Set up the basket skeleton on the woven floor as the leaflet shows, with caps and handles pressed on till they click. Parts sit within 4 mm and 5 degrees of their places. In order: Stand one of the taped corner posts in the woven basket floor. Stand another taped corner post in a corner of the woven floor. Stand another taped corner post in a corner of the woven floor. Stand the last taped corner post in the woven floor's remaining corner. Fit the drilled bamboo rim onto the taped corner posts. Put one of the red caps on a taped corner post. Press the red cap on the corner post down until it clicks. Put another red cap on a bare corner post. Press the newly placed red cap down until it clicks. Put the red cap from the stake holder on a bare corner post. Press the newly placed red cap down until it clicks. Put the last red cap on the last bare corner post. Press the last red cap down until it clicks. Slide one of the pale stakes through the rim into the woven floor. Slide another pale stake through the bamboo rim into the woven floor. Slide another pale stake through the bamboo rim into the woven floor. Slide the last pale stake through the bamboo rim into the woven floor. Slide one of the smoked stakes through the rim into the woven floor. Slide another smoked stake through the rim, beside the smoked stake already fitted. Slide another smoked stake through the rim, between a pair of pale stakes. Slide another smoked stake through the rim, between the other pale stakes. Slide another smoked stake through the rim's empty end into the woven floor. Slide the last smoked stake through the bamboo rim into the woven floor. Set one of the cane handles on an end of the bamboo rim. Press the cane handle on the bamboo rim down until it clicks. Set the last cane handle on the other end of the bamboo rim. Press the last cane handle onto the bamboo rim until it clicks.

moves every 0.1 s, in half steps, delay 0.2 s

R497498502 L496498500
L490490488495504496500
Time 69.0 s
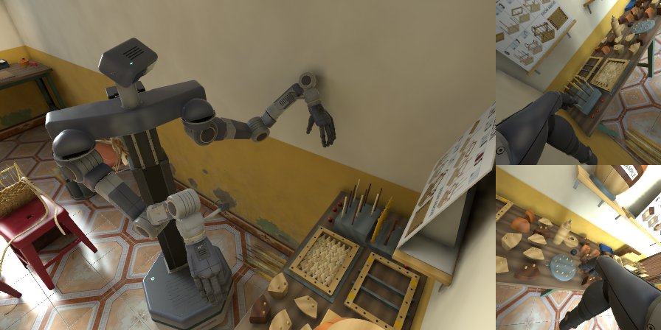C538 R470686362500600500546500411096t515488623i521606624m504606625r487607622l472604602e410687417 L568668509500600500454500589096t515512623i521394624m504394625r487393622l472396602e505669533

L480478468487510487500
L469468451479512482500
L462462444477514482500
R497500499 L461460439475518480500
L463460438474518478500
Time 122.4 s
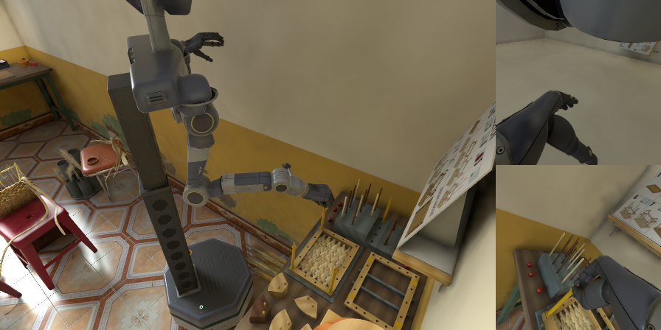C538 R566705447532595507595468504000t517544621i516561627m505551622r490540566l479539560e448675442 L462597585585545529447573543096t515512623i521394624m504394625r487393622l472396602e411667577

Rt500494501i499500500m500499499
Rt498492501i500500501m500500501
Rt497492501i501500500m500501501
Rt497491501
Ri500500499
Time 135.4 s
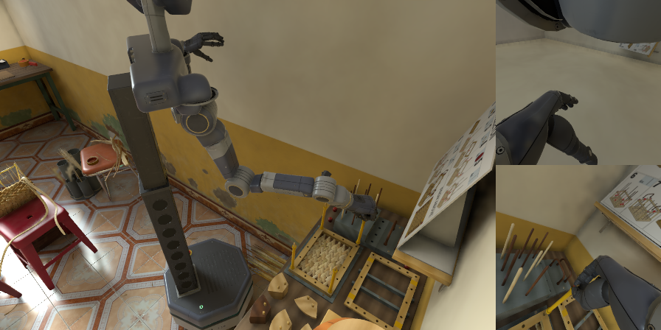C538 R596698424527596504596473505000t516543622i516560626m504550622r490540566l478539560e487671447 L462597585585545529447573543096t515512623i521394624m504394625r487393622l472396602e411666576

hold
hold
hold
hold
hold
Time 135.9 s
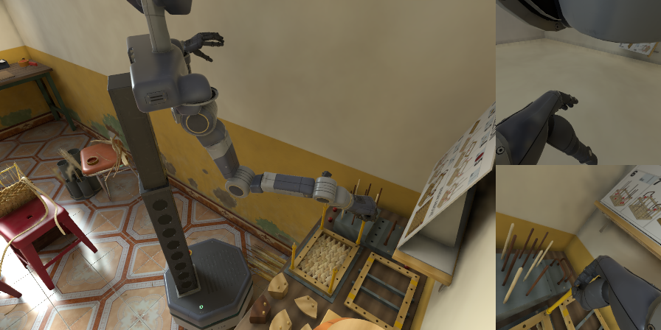C538 R596699424527596505596473504000t516543622i516560626m504550622r490540566l478539560e487671446 L462597585585545529447573543096t515512623i521394624m504394625r487393622l472396602e411666576

hold
hold
hold
R496498500
hold
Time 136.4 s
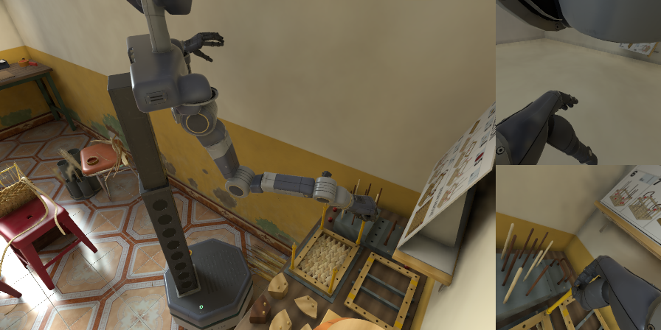C538 R596699424527596505596473504000t516543622i516560626m504550622r490540566l478539560e487671446 L462597585585545529447573543096t515512623i521394624m504394625r487393622l472396602e411666576

R497498502
hold
R497500499
hold
hold
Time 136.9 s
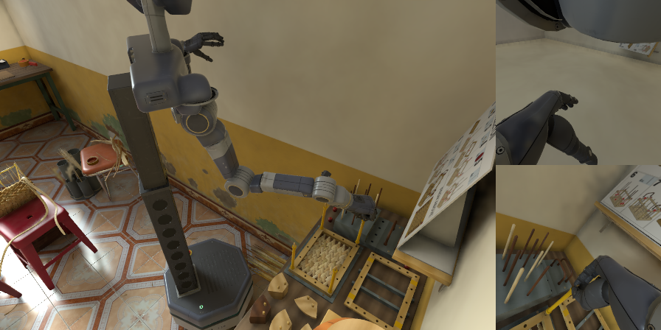C538 R596698424527596505596473504000t516543622i516560626m504550622r490540566l478539560e487671447 L462597585585545529447573543096t515512623i521394624m504394625r487393622l472396602e411666576

hold
hold
hold
hold
R499504498
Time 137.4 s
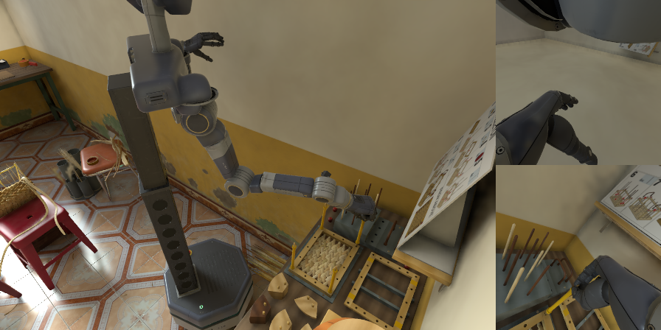C538 R596699424527596505596473504000t516543622i516560626m504550622r490540566l478539560e487671447 L462597585585545529447573543096t515512623i521394624m504394625r487393622l472396602e411666576

R499508498
R499512498
R499514498
R499520498501500502500
R499522498
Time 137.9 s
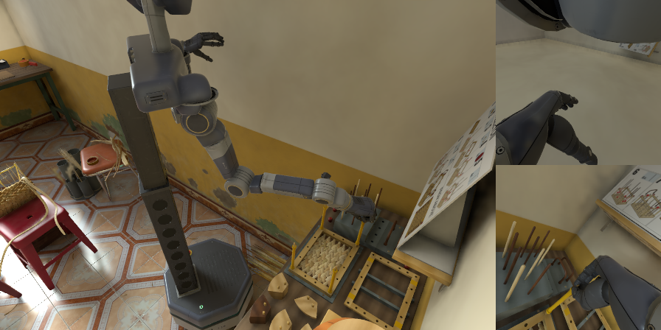C538 R596701424527596505596473504000t516543622i516560626m504550622r490540566l478539560e487671446 L462597585585545529447573543096t515512623i521394624m504394625r487393622l472396602e411666576

R501514497
hold
hold
hold
hold
hold
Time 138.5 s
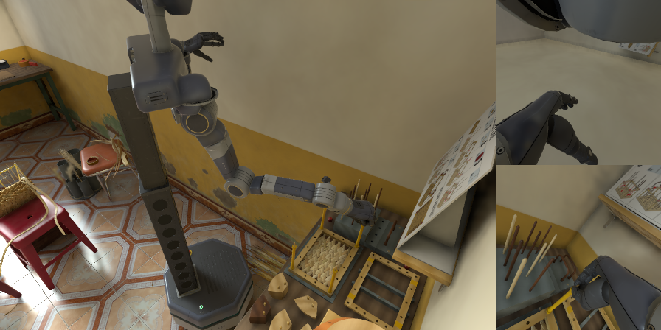C538 R596705424526596505596474504000t516543622i516560626m504550622r490540566l478539560e487671446 L462597585585545529447573543096t515512623i521394624m504394625r487393622l472396602e411666576

hold
Rt500496500i500501500
R497498499t501497500i500501500
Rt501497499i500499500
Rt501496500i499500500m500500501
Rt499494501i499500500
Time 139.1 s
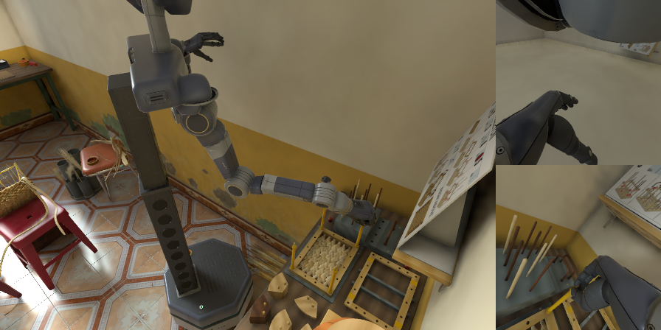C538 R596704424526596505596474504000t517540622i516560626m504550622r490540566l478539560e487671446 L462597585585545529447573543096t515512623i521394624m504394625r487393622l472396602e411666576

Rt498493501i500501500
Rt498494501
Rt498495501m500500499
Rt499497501
Rt500497501
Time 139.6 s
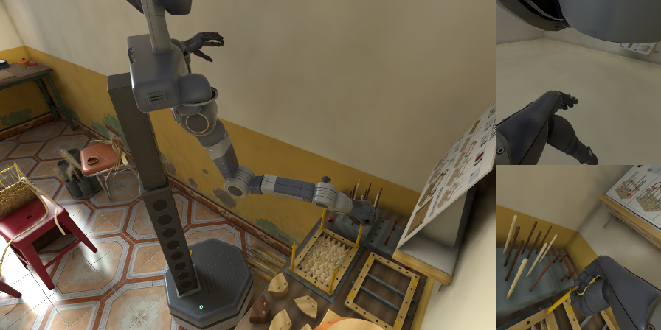C538 R596704424526596505596474504009t515531623i516560626m504550622r490540566l478539560e487671446 L462597585585545529447573543096t515512623i521394624m504394625r487393622l472396602e411666576

Rt500497501
hold
R499498498t499497501
R502486499
R505474497
R503464498
R499462498
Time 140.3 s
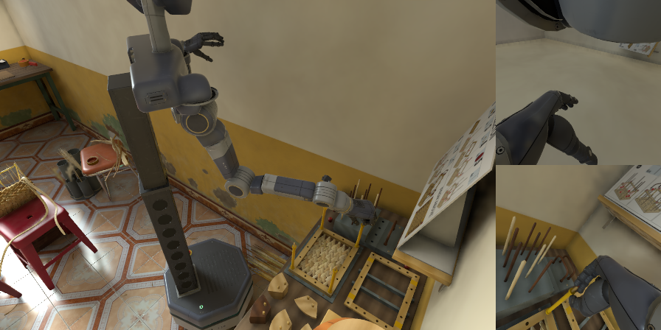C538 R597701423526596505596474504014t514527625i516560626m504550622r490540566l478539560e488671446 L462597585585545529447573543096t515512623i521394624m504394625r487393622l472396602e411666576

R497474499
hold
hold
hold
hold
